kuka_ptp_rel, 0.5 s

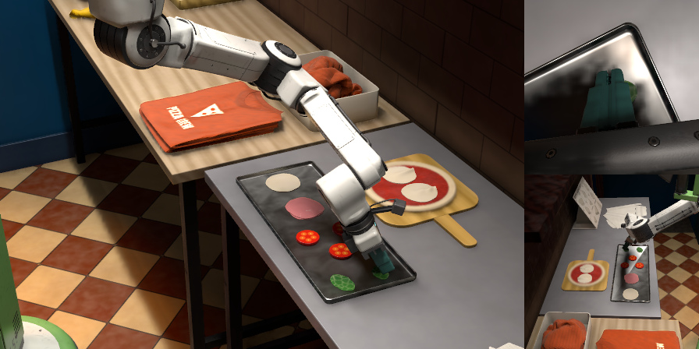R joints -43 66 111 97 -34 -66 102, 822 -64 22, 47 5 -88, 11 -99 0, 3. Torso joints 520. Base. Camera 566 -1520 1128, 0 86 -52, 100 -1 -1

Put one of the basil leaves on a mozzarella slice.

PTP_REL {A1 -2.72, A2 4.27, A3 -2.17, A4 4.57, A5 -4.12, A6 -2.70, A7 0.66}
GRIP(5.7)
